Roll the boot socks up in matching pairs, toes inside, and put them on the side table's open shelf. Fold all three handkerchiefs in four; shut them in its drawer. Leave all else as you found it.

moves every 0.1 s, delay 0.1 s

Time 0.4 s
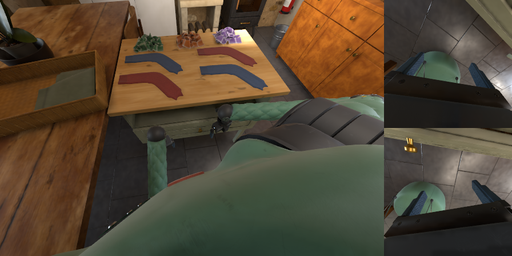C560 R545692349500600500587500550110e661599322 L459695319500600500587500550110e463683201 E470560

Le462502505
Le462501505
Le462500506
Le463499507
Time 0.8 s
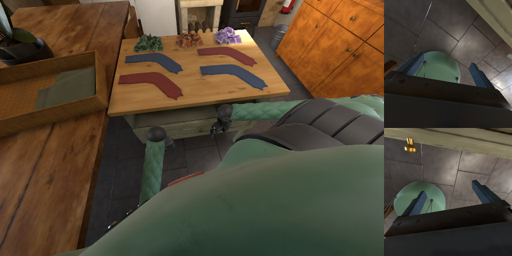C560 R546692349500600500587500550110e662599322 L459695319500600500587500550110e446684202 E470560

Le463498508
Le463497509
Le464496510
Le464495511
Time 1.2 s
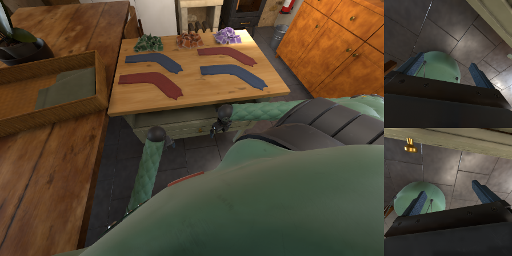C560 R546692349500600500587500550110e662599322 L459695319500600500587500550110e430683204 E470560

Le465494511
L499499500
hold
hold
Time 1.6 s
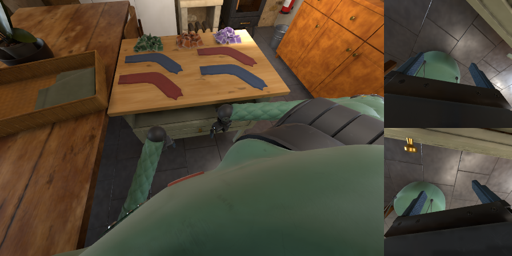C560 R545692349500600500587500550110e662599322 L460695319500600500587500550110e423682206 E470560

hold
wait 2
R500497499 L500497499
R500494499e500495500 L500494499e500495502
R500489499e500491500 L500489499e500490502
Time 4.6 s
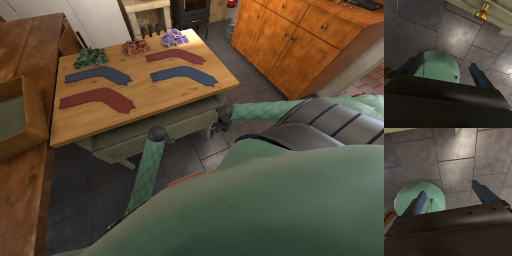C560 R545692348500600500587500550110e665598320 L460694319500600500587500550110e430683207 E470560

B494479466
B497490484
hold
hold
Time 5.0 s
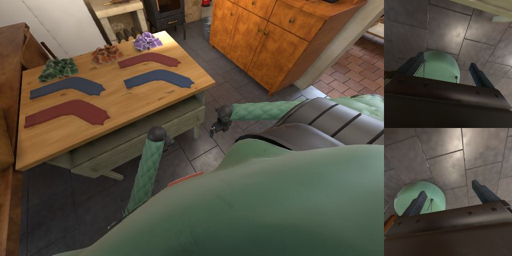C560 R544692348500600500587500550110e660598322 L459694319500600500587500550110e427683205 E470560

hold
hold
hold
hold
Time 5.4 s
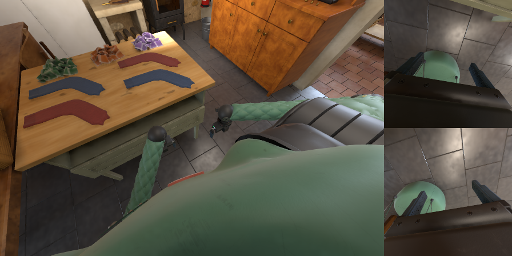C560 R546692348500600500587500550110e662598323 L460694319500600500587500550110e429683205 E470560

hold
hold
R500496499e500497500 L500496499e501497502
R500491499e500493500 L500491499e501493502
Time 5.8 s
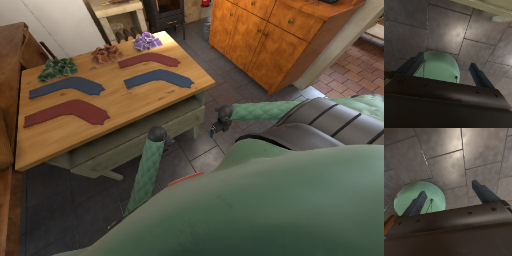C560 R546692348500600500587500550110e662598323 L460694319500600500587500550110e429683205 E470560

R500487499e500489500 L500487499e501488502
R500484499e499486500 L500484499e500484502
R500480499e499482500 L500481500e500481502
R500476499e500479500 L500477500e501479503
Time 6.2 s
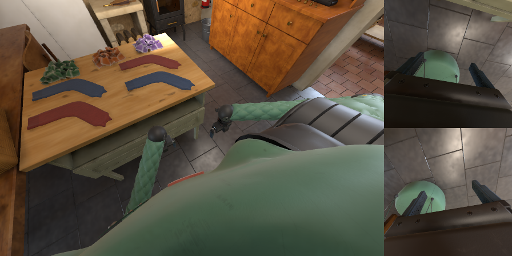C560 R546692348500600500587500550110e662598323 L460694319500600500587500550110e429683205 E470560

R500473500e500476501 L500473499e501479504
R499473500e500476502 L499473499e501479504
R499475499e500478501 L499475499e501479504
R500477499e500479500 L500477499e501479503
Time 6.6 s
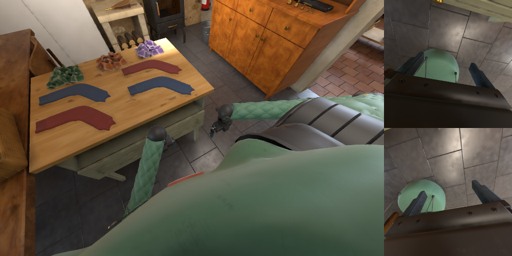C560 R546691348500600500587500550110e662597323 L460693319500600500587500550110e429683205 E470560

R500478499e500479500 L500478499e501479503
R500477499e500479500 L500478499e501479503
R500478499e500480500 L500479500e500479503
R500478499e500480500 L500479499e500479503
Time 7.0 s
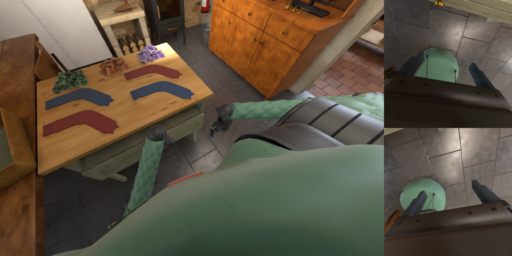C560 R546690348500600500587500550110e662596323 L460692319500600500587500550110e429682206 E470560

R499478499e499480500 L500479499e501479502
R500477499e500479500 L500477499e501479503
R500478499e500480500 L499478499e501479503
R500479499e500480500 L499479499e501479503
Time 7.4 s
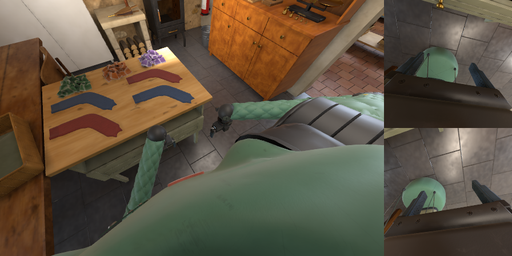C560 R546690348500600500587500550110e662595323 L460692319500600500587500550110e429682205 E470560

R499478499e500480500 L500478499e501479503
R500477499e500479500 L500478499e500479503
R500479499e500481500 L500480499e500480503
R500479499e500480500 L500478499e501480503
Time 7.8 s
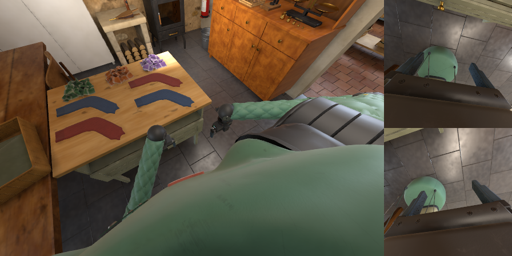C560 R546690348500600500587500550110e662596323 L460693319500600500587500550110e429682205 E470560

R499479499e499481500 L500479499e501479503
R500478499e499480500 L499479499e501479503
R500478499e500480500 L499478499e501480503
R500478499e500480500 L500478499e501480504
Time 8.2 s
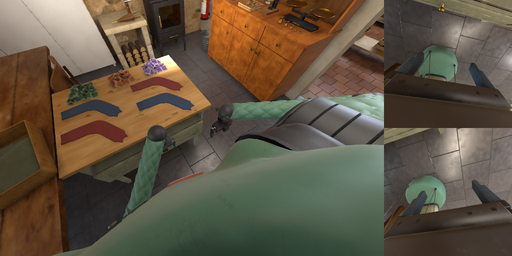C560 R546690348500600500587500550110e662596323 L460693319500600500587500550110e429682205 E470560

R499479499e500481500 L500479499e501480503
R499477499e500479501 L500478499e501479503
R500478499e500479500 L500478499e501479503
R500478499e500479500 L500478499e501479503
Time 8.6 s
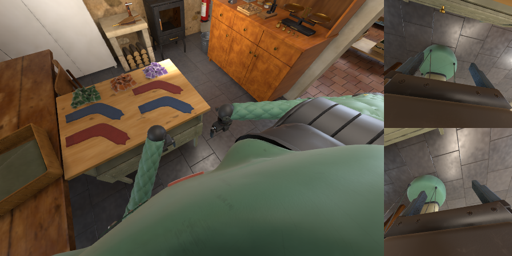C560 R546690348500600500587500550110e662597323 L460693319500600500587500550110e429683205 E470560

R500477498e500479500 L499477499e501478503
R500477498e500479500 L499478499e500479503
R500480499e499481500 L500481499e500480503
R499483499e499484499 L500484499e501480502
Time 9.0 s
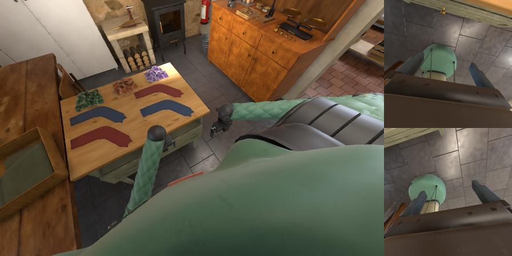C560 R546690348500600500587500550110e662597323 L460693319500600500587500550110e429683205 E470560

R499487499e499488499 L500487499e501483501
R500492499e499493499 L500492498e501490502
R500496499 L499496498
hold
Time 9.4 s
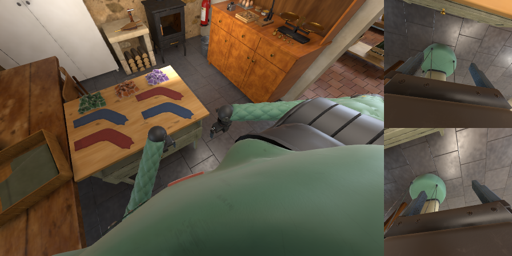C560 R546692348500600500587500550110e662598322 L460695319500600500587500550110e429683204 E470560

hold
L500498499
hold
E502499
E519494
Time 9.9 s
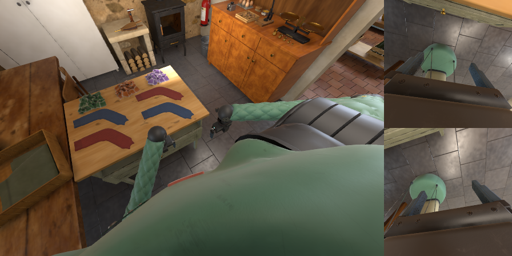C560 R546692348500600500587500550110e662598322 L460695319500600500587500550110e429683204 E470560

E548484
E580474
E598468
E596469
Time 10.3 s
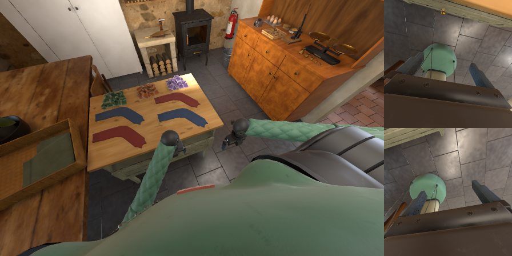C555 R575694330500600500597500525110e680600274 L485696325500600500597500525110e424685223 E485555

E573476
R499498499
hold
hold
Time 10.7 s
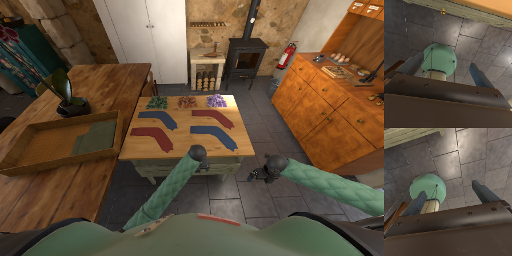C550 R598695308500600500600500500110e686602228 L509698325500600500600500500110e425686241 E500550

hold
hold
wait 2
B503500499
B511499499
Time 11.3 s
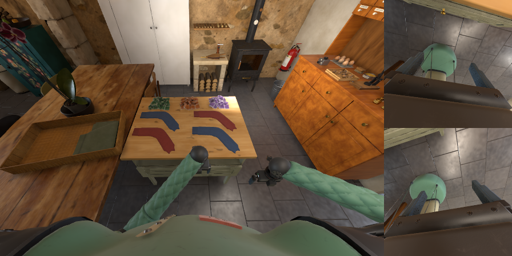C550 R598696308500600500600500500110e686602227 L509698325500600500600500500110e425686241 E500550

B521499499
B530500498
B536500498
B538500498
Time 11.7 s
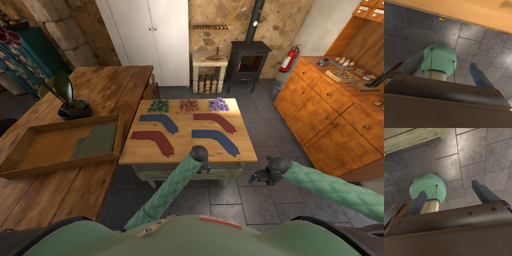C550 R598696309500600500600500500110e685603227 L509698326500600500600500500110e425686241 E500550

B536500498
B529500498
B520500499
hold
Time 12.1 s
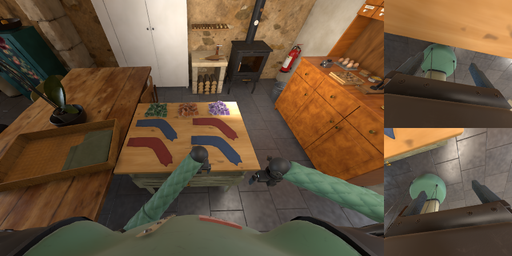C551 R598696306500600499600500500110e686601224 L509698323500600499600500500110e425686238 E500550

hold
hold
hold
hold
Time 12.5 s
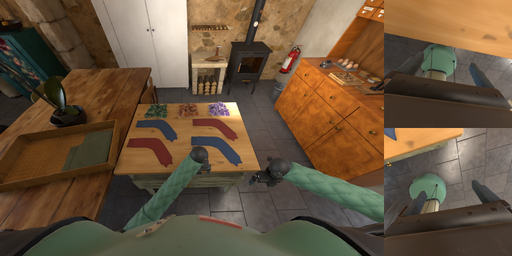C550 R598695308500600500600500500110e686602228 L509698325500600500600500500110e425686242 E500550

hold
hold
hold
hold
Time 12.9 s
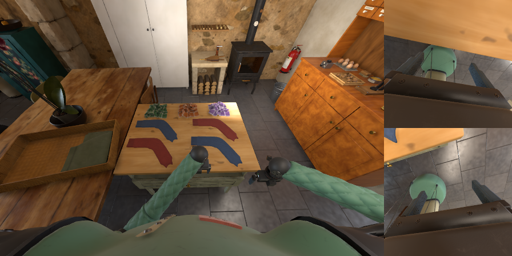C550 R598696307500600500600500500110e686602226 L509698324500600499600500500110e425686241 E500550

hold
R496497503500501500500 L496498502
R491496508500502500494 L492496506500500500494
R483494515500503500500 L485493512e489498516
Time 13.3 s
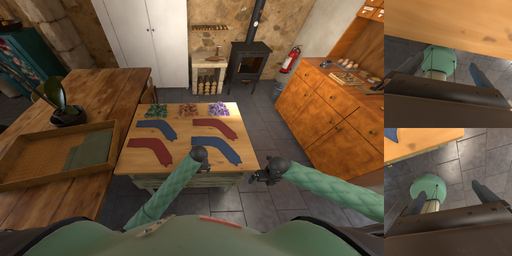C550 R597695309500600500600500499110e685603227 L508698325500600500600500500110e425686242 E500550

R476492521500505500487 L479491516500500500487e476494527
R470489527500506500500 L473488521e468491533
R466488531500507499493 L469487524500499500493e467489533
R465488531501507499500 L469487524e470489530
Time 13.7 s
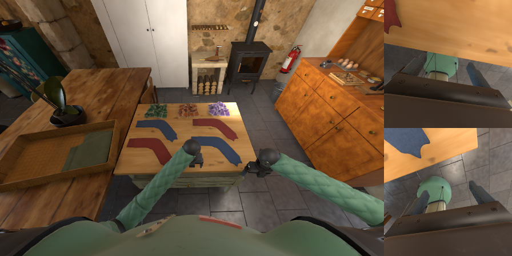C550 R587692319500600499600500491090e678619231 L499694333500600500600500500090e415684251 E500550

R464487532501507500494 L468486525500500500494e473489527
R465488531500507500500 L469486525e477490522
R464489531500508500495 L469488525500500500495e477489521
R461490530501508500500 L467490527e463480530
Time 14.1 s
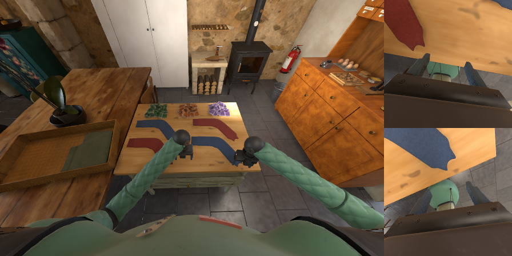C550 R570687334500600500598500479079e660643247 L485688345500600500600500500079e401678263 E500550

R460492529501508500496 L466492529501500500496e449470540
R459495528500509500500 L465494530e442461543
R458498526500509500497e461523538 L465497530500500499497e444457542
R457499523501509500500e471509544 L465498531e451456537
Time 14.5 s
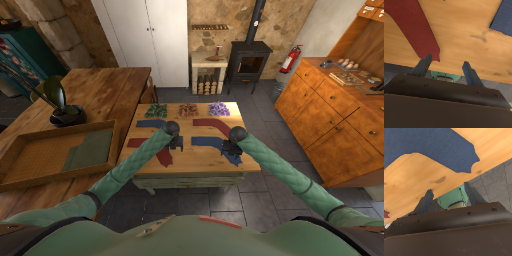C550 R553685346500600500594500466072e643655262 L471686358500600500600500500072e378662279 E500550

R458500522501509500497e473505544 L466499532500499499497e466467525
R458500523500510500500e471503545 L465499533
R456500523500510500496e468503544 L466500531500500500496
R456500523501510500500e462507537 L465499532
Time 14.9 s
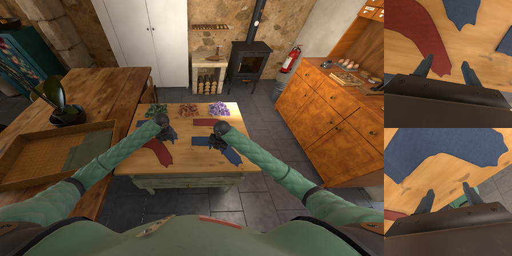C551 R535686356501600500588499453065e631657280 L456687372500600500600500501065e366651286 E500550

R456500523501509501497e460507534 L465500533500500500497
R457500522500509501500e460506531 L466500532
R457500524500510501496e455507529 L466499533501500500496
R458501523500510500500e453508525 L467499532
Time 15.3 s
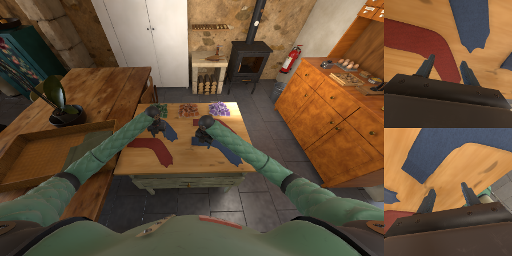C551 R517687367500600499580499440058e614660292 L442687387500600500600500501058e363646289 E500550

R458500523501509500497 L467500532500500500497
R458500522501509500500 L467499532
R458500523501509501497 L467499532501500501497
R459501523501509501500 L467500532
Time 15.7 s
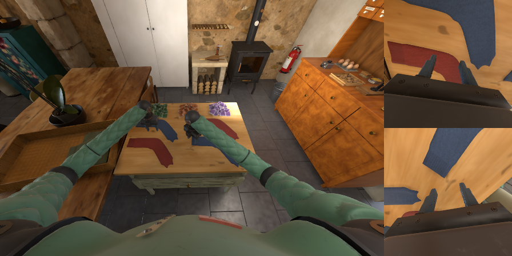C551 R498687377500600500571499430052e595662301 L428688401500600500600500501052e361641294 E500550

R459503524501509500500e454496522 L467502532
R460506522501508500500 L468505532500500500500
R461509523501506500500 L469508532
R463513522500505501500 L471511531
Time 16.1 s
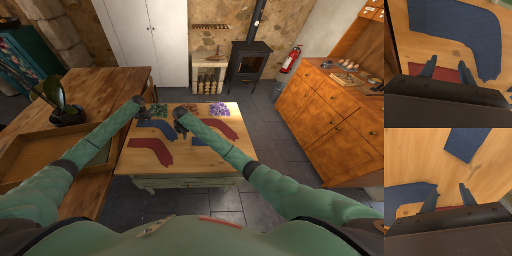C551 R481691388501600500562499422052e576661309 L413691416501600499600499500052e362637300 E500550

R464514522501504501497 L471514531501500501497
R468514519501503500500 L474514528501500501497
R473513516501502500497e468489515 L479513523
R482509511 L486508516
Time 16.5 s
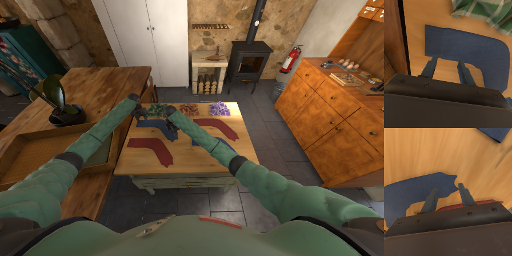C551 R468697395501600499558499419049e564659312 L403697427500600499600500500049e365635304 E500550

R491505507 L492505509
R496502502 L497500504501500500500
hold
hold
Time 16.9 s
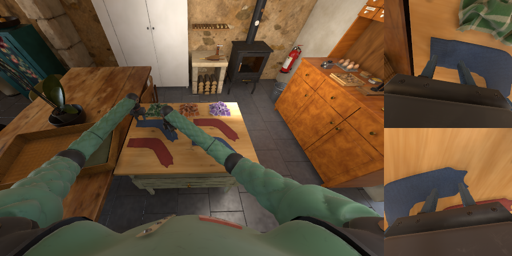C551 R464699398501600500558500419049e558657315 L400699431500600500600500500049e367634307 E500550

hold
hold
hold
R501497499
L502497499
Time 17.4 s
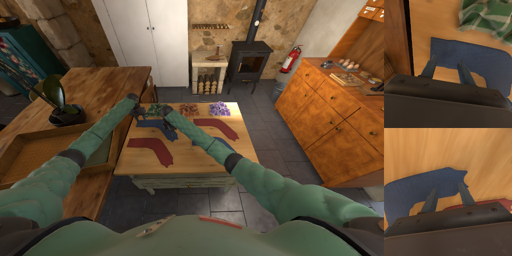C551 R464699398500600500558500419049e558657315 L400699431500600500600500500049e367634307 E500550

hold
hold
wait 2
R501499499
R501500500 L501499499
